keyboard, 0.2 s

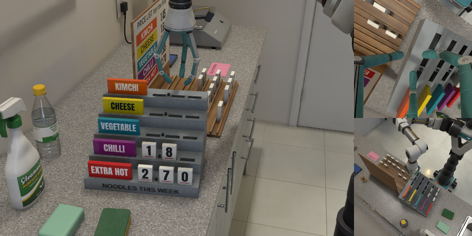R 6 526 1147, -1 100 1, -26 1 -97, 41, tips 0 -27 199, 23 13 200, -23 14 199. Base. Camera 728, 0 49 87, 100 0 0

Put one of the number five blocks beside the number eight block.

> d3 f10 w26 q8 x1
